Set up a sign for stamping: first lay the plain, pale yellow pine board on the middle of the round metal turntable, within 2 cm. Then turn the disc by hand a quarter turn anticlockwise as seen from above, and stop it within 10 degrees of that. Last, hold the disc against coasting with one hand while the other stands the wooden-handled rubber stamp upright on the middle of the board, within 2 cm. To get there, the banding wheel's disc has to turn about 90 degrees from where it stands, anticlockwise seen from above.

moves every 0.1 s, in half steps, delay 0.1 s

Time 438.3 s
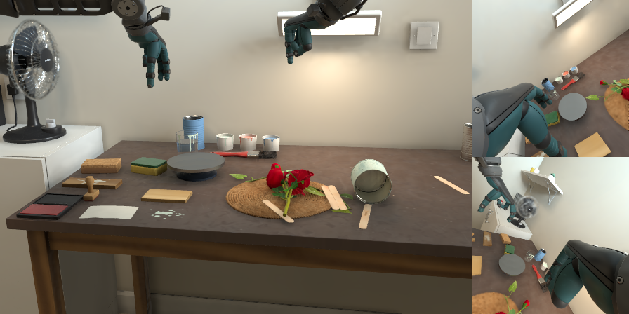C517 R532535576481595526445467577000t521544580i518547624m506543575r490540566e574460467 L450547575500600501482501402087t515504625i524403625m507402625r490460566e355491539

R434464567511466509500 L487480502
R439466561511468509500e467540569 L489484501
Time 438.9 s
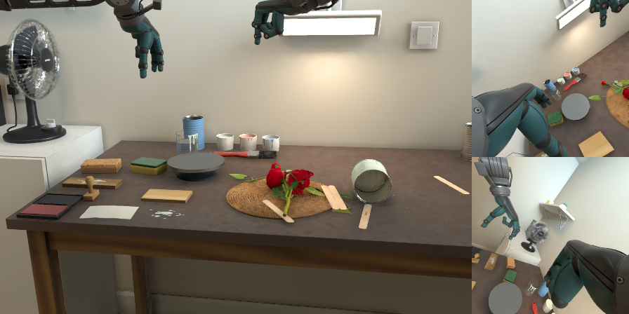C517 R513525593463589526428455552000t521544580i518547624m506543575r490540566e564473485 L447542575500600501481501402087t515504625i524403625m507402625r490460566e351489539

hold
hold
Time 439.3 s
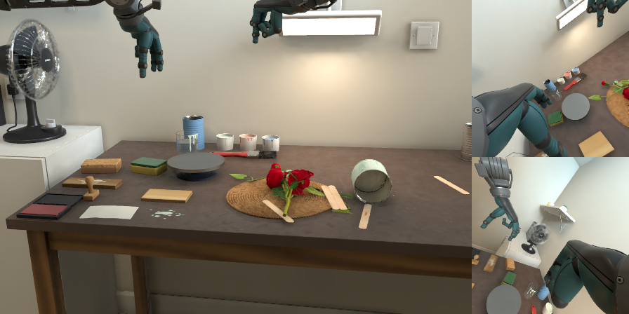C517 R513525594463589527428454552000t521544580i518547624m506543575r490540566e564473485 L447542575500600501481501402087t515504625i524403625m507402625r490460566e351489539

R500514500e502514501 L500514500e500514503
R500524500e500524500 L500524500e502526501
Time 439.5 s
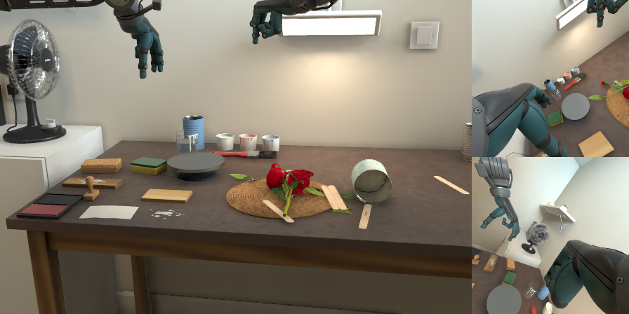C517 R513526594463589526428455552000t521544580i518547624m506543575r490540566e564473485 L447543575500600501481501402087t515504625i524403625m507402625r490460566e351489539

R500534500e500534500 L501534498e500534500
R500544500e500542500 L501544498e501542498
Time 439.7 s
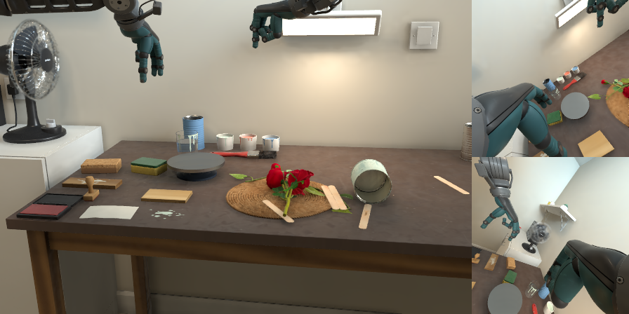C517 R513530594463589527428455552000t521544580i518547624m506543575r490540566e564478485 L447547575500600501481501402087t515504625i524403625m507402625r490460566e351493539

R498550499e497548500 L500550500e501546498
R500552500e497548500 L500552500e500546497
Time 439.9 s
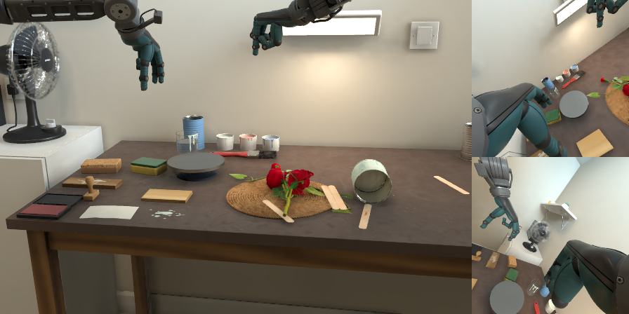C517 R513534594463589527428454552000t521544580i518547624m506543575r490540566e564480485 L447551575500600501481501402087t515504625i524403625m507402625r490460566e351496539

R500548500e497546500 L500550500e501544498
R500544500e500542500 L500544500e500542500
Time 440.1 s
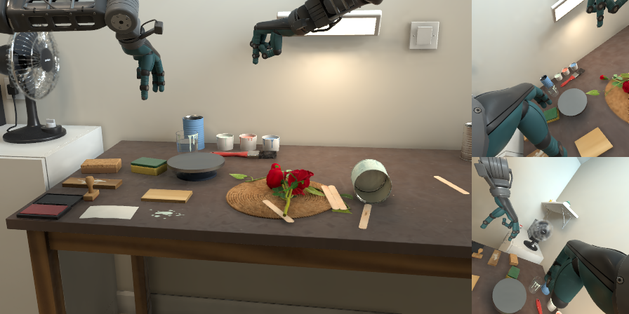C517 R513540594463589527428454552000t521544580i518547624m506543575r490540566e564485485 L447556575500600501481501402087t515504625i524403625m507402625r490460566e351501539

R500542500e500542500 L500542500e500542500
R500540500e500542500 L500540500e500542500
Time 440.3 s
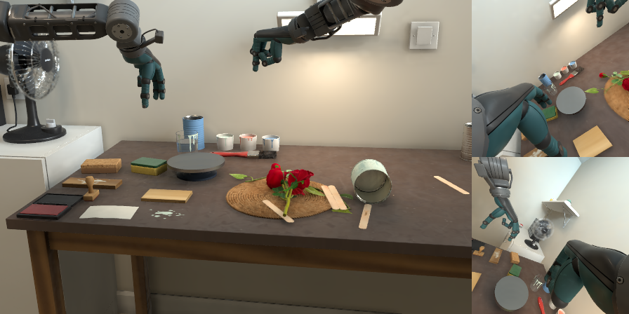C517 R513545594463589527428454552000t521544580i518547624m506543575r490540566e564490485 L447561575500600501481501402087t515504625i524403625m507402625r490460566e351505539

R500542500e500542500 L500540500e500542500
R500542500e500540500 L500540500e500542500
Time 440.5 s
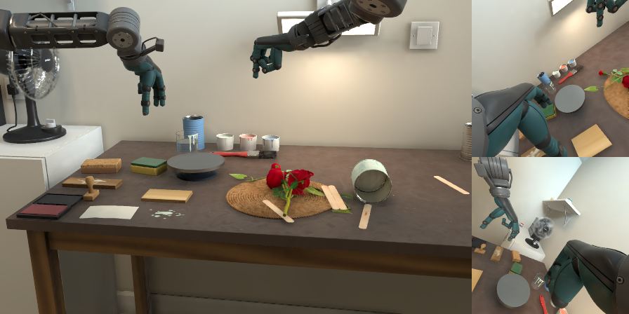C517 R513549594463589527428454552000t521544580i518547624m506543575r490540566e564495485 L447565575500600501481501402087t515504625i524403625m507402625r490460566e351510539

R500542500e500542500 L500542500e500542500
R500540500e500542500 L500540500e500542500
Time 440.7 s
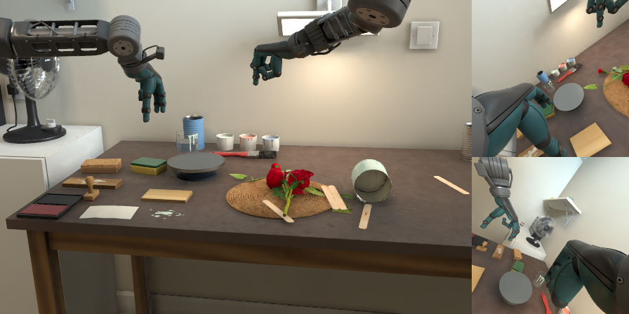C517 R513553594463589527428454552000t521544580i518547624m506543575r490540566e564499485 L447570575500600501481501402087t515504625i524403625m507402625r490460566e351514539

R500542500e500542500 L500542500e500542500
R500540500e500540500 L500540500e500542500
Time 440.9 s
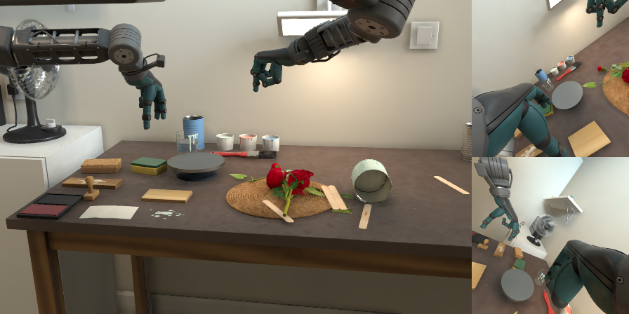C517 R513558594463589527428454552000t521544580i518547624m506543575r490540566e564503485 L447574575500600501481501402087t515504625i524403625m507402625r490460566e351519539

R500542500e500542500 L500542500e500542500
R500542500e500542500 L500542500e500542500
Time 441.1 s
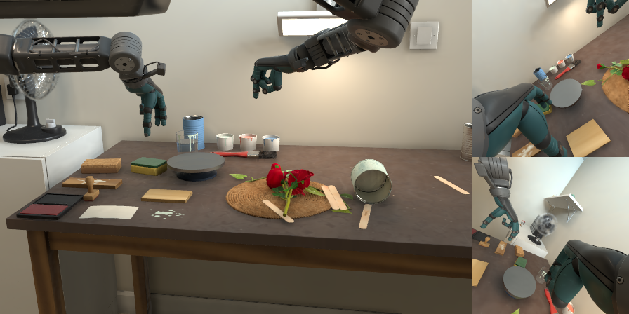C517 R513563594463589527428454552000t521544580i518547624m506543575r490540566e564510485 L447580575500600501481501402087t515504625i524403625m507402625r490460566e351525539

R500540500e500542500 L500540500e499540502
R500542500e500542500 L500542500e500542500
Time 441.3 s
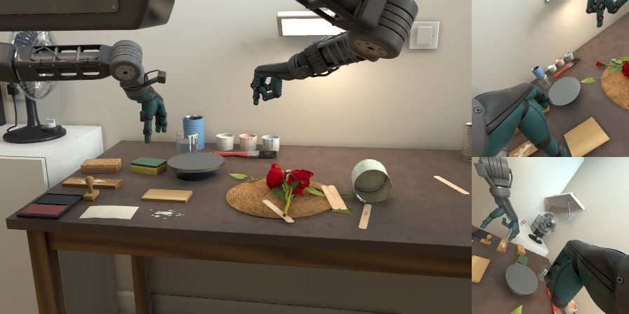C517 R513568594463589527428454552000t521544580i518547624m506543575r490540566e564515485 L447584575500600501481501402087t515504625i524403625m507402625r490460566e351530539

R500542500e500542500 L500542500e500542500
R500542500e500542500 L500542500e500542500
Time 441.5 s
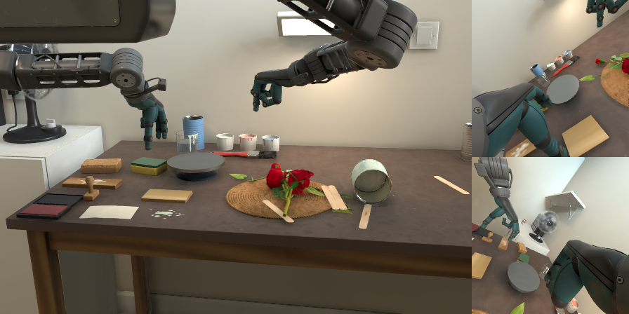C517 R513572594463589527428454552000t521544580i518547624m506543575r490540566e564519485 L447589575500600501481501402087t515504625i524403625m507402625r490460566e351534539

R500540500e500542500 L500540500e500542500
R500540500e500540500 L499540502e500542500
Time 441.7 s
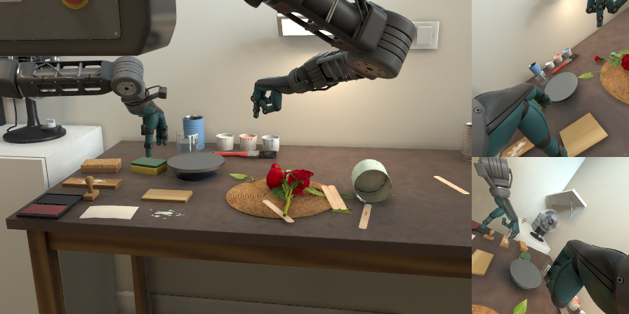C517 R513576594463589527428454552000t521544580i518547624m506543575r490540566e564521485 L447592575500600501481501402087t515504625i524403625m507402625r490460566e351536539

R498540499e500540500 L500540500e500540500
R500538500e503538500 L500536500e500538503
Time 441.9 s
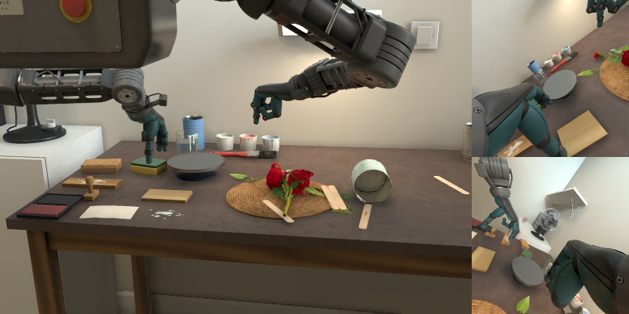C517 R513580594463589527428454552000t521544580i518547624m506543575r490540566e564526485 L447596575500600501481501402087t515504625i524403625m507402625r490460566e351541539

R500530500e506536500 L500530500e499538504
R502518501e504524498 L500518500e500526503
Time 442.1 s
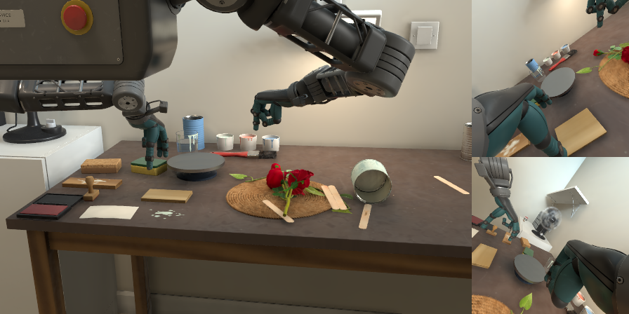C517 R513584594463589526428454552000t521544580i518547624m506543575r490540566e564530485 L447600575500600501481501402087t515504625i524403625m507402625r490460566e351545539

L500508500
hold
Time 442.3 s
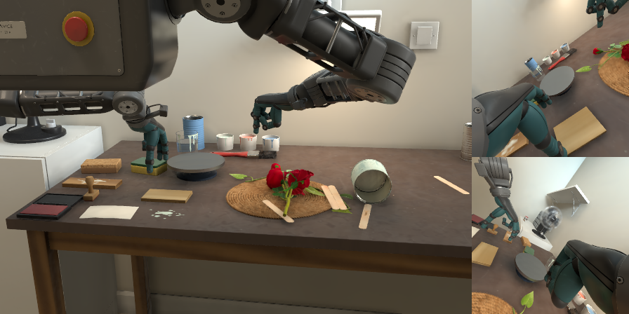C517 R513585594463589527428454552000t521544580i518547624m506543575r490540566e564533485 L447601575500600501481501402087t515504625i524403625m507402625r490460566e351548539

R500502500
hold
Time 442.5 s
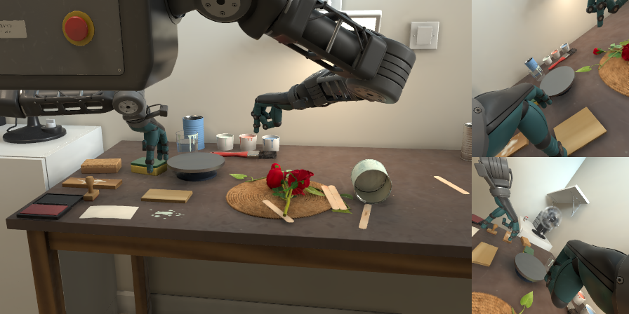C517 R513585594463589527428454552000t521544580i518547624m506543575r490540566e564533485 L447602575500600501481501402087t515504625i524403625m507402625r490460566e351548539

hold
L510514495
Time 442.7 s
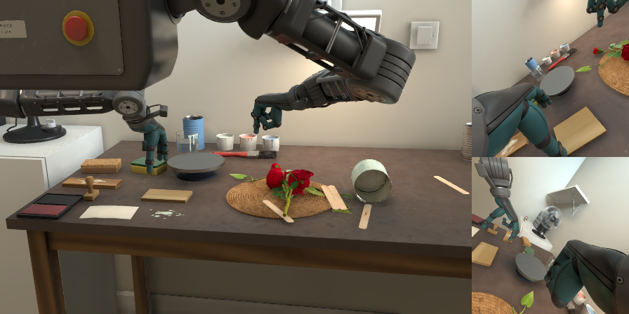C517 R513585594463589527428454552000t521544580i518547624m506543575r490540566e564533485 L447602575500600501481501402087t515504625i524403625m507402625r490460566e351548539

L519528493
L525544490
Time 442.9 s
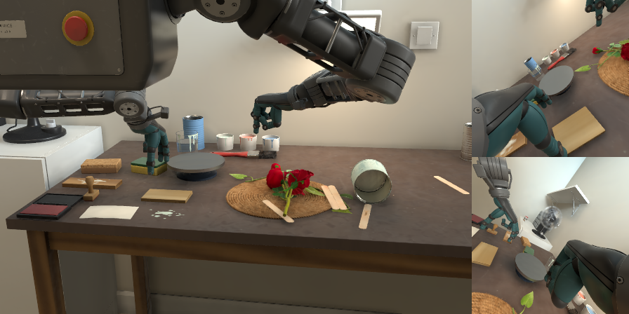C517 R513585594463589527428454552000t521544580i518547624m506543575r490540566e564533485 L449605574500600501481501402087t515504625i524403625m507402625r490460566e353550539

L526554491
L517560493
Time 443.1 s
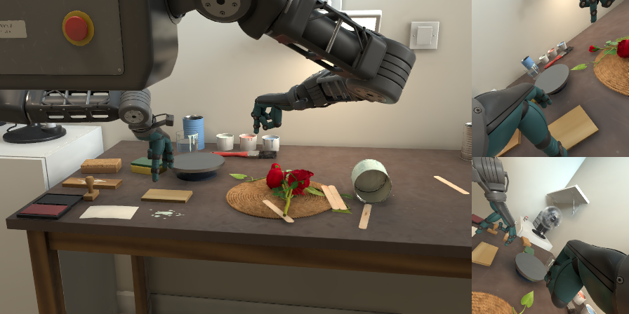C517 R513585594463589527428455552000t521544580i518547624m506543575r490540566e564533485 L451610573500600501481501402087t515504625i524403625m507402625r490460566e356552537

L508558497
L501548498e511510494
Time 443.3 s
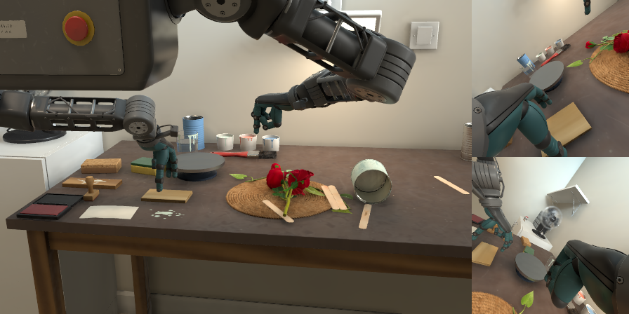C517 R513585594463589527428455552000t521544580i518547624m506543575r490540566e564533485 L452616572500600501481501402087t515504625i524403625m507402625r490460566e357554536

L500536500e508506497
L500518503e504502498
